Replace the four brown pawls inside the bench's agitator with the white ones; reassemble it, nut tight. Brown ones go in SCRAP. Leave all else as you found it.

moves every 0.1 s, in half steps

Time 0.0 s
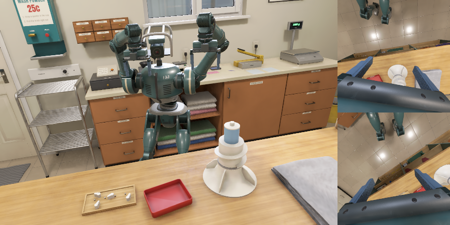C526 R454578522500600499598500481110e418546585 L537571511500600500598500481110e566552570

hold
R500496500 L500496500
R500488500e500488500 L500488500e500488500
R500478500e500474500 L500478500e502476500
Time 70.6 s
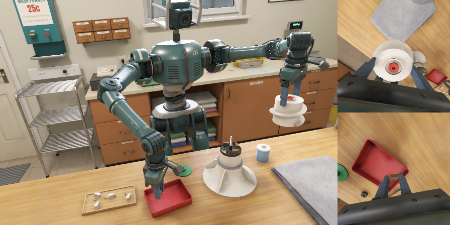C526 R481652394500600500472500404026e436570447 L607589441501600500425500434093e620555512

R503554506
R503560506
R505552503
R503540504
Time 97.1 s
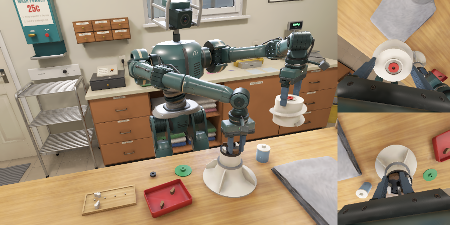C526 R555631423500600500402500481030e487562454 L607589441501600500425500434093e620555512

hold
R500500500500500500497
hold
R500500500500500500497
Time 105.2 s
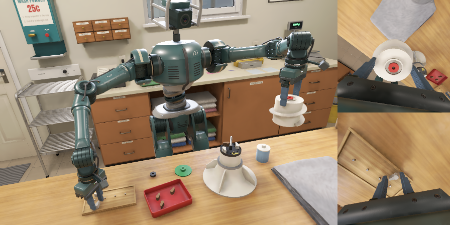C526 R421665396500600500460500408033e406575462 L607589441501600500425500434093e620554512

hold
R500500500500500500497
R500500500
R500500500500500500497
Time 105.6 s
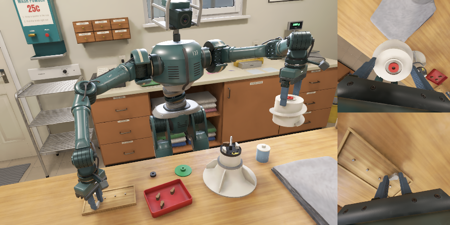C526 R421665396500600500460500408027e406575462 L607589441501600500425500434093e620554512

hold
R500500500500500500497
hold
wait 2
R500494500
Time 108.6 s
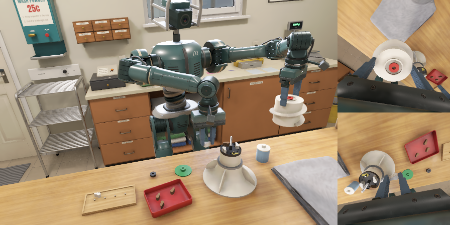C526 R530616418500600501401500485025e461551448 L607589441501600500425500434093e620555512

R606472520498528498500
R602478520498526498500
R583506517500522500500
R560538512500516500500
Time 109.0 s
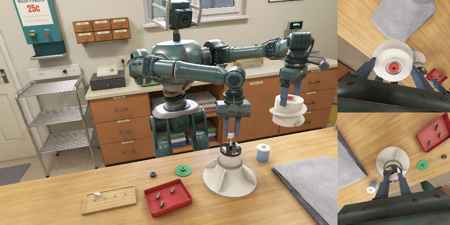C526 R551613423500600500400500504025e483552453 L607589441501600500425500434093e620555512

R531558504
R508558501
R500538500
hold
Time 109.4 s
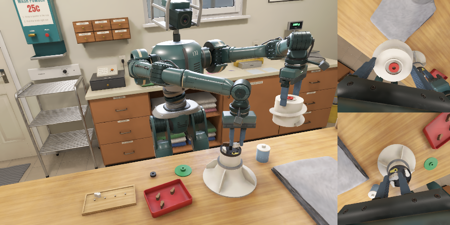C526 R555623423500600500400500508025e487558454 L607589441501600500425500434093e620555512

hold
hold
hold
R498500498500502500500
R498508498
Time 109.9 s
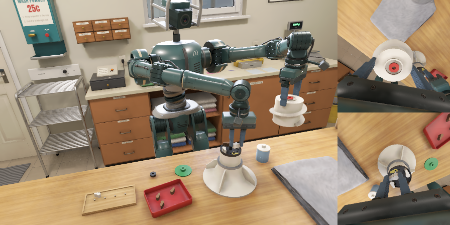C526 R555624423500600500400500508025e487559454 L607589441501600500425500434093e620555512

R498524498
R498534498
R500532498
R500522500
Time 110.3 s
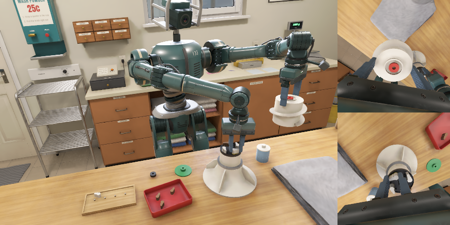C526 R555630423500600500400500508025e487562454 L607589441501600500425500434093e620555512

R500510500
hold
hold
R498504500500500500511
hold
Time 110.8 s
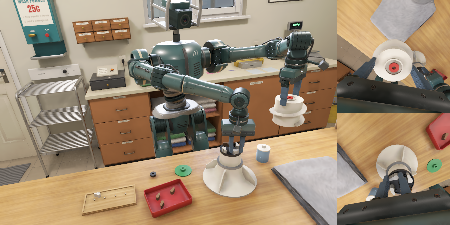C526 R555631423500600500400500508030e487562454 L607589441501600500425500434093e620555512

hold
R500498500
R502482500
R502454500
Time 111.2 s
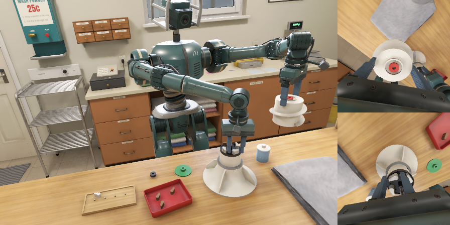C526 R555630423500600500400500508036e487562454 L607589441501600500425500434093e620555512

R500428502
R495414509500496500500
R489428524500486500500
R478462549500470500500
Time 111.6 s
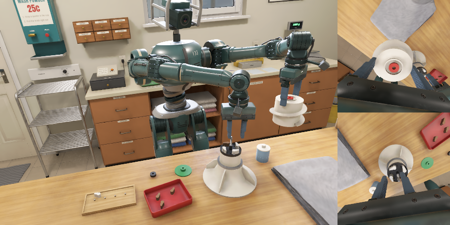C526 R554614425500600500400500504036e484553453 L607589441501600500425500434093e620555512

R472502560502462500500
R475538552502466500500
R484562534500478502500
R494572515
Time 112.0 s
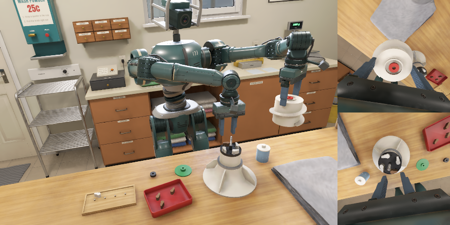C526 R549620436500600500402500480036e476552450 L606589441501600500425500434093e620555512

R498564502500498500500
R500548500
R500528500500500500497
R500512500
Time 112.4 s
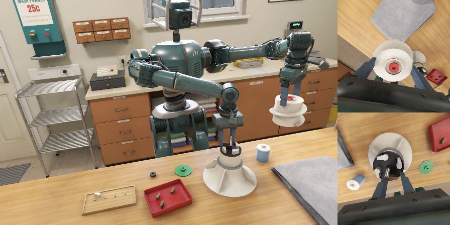C526 R549630436500600500402500480033e477558450 L607589441501600500425500434093e620555512

R500502500500500500497
hold
R500498500500500500497
hold
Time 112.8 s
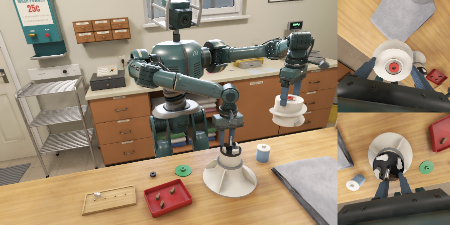C526 R549631436500600500402500480027e477558450 L607589441501600500425500434093e620555512

R500500500500500500497
hold
hold
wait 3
R500468500
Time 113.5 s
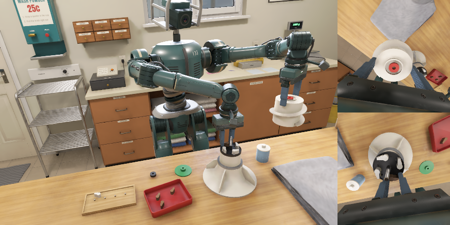C526 R549631436500600500402500480026e477558450 L607589441501600500425500434093e620555512

R500434500
R498412500
R492410497500502500500e487448508
R471434482502504500500
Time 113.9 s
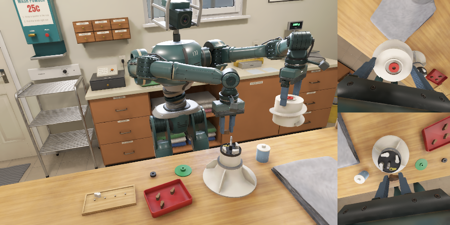C526 R548614436500600500402500480026e475549451 L607589441501600500425500434093e620555512

R447466465502506500500
R427492449500508500500
R418508445500510500500
R414516443500512500500
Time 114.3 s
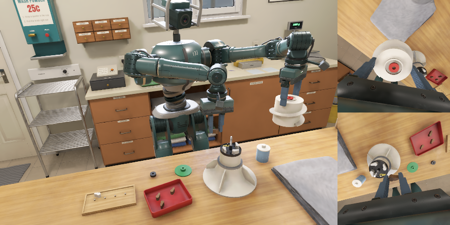C526 R534610426500600500401500486026e462547449 L607589441501600500425500434093e620555512

R416522443500512500500
R420534444500510500500
R423548450500510502500
R429562453500512502500
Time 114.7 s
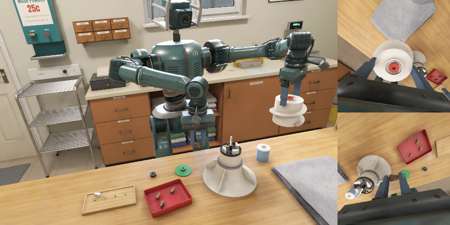C526 R516618414500600500400500494026e449551447 L607589441501600500425500434093e620555512

R438572458500512500500
R445580463500512500500
R449584467500510500500
R453586468498510500500
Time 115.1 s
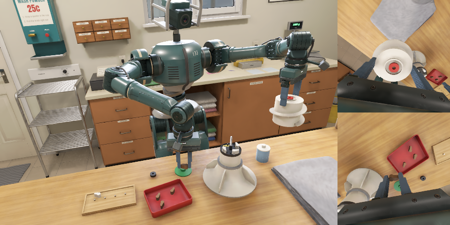C526 R504634405500600501400500503026e443560446 L607589441501600500425500434093e620555512

R458584471498510500500
R471574482e502534498
R487560492e508526499
R498534498
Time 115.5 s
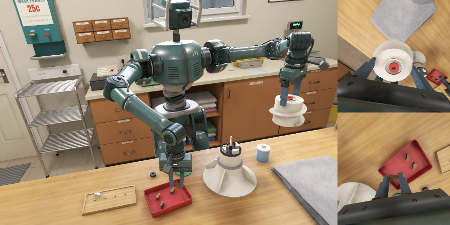C526 R497651401500600500400500507026e443568446 L607589441501600500425500434093e620555512

hold
R500500500
hold
R500504500
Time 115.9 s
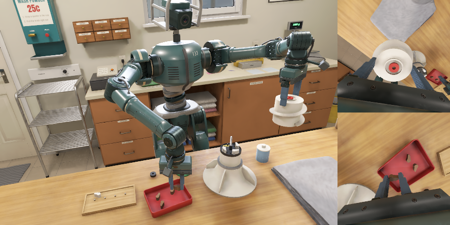C526 R497652401500600500400500507026e444569446 L607589441501600500425500434093e620555512

R500526500
R498548500
R498554500
R498548498
